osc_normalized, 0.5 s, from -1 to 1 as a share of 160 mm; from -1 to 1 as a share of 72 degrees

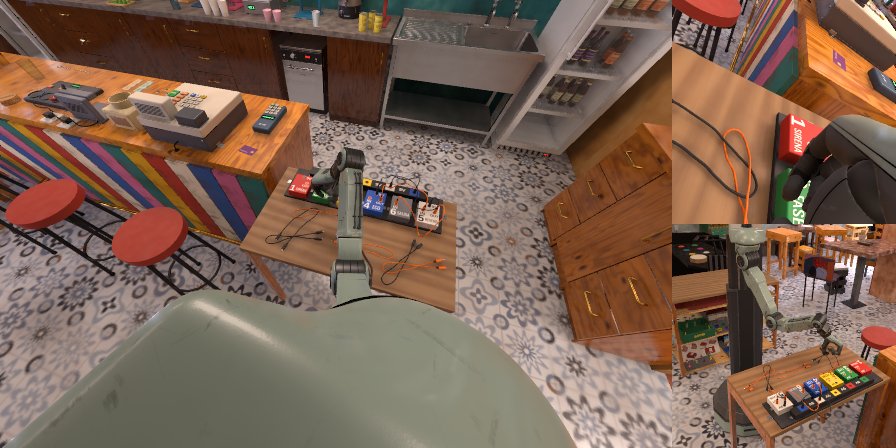R 525 428 119, 5 -11 -99, 2 99 -10, 8, tips 22 37 129, 24 76 130, 8 52 90, -13 48 80. Base. Head 38 57. Camera 86 44 817, 44 33 -84, 61 -79 0

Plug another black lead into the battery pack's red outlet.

[-0.037, 0.052, -0.008, -0.001, 0.014, 0.002, 0.86, 0.000, 0.000, 0.000, 0.000, 0.000, 0.000, 0.000, 0.000, 0.000, 0.000, 0.000, 0.000, 0.000, 0.000, 0.000, 0.000, 0.000]
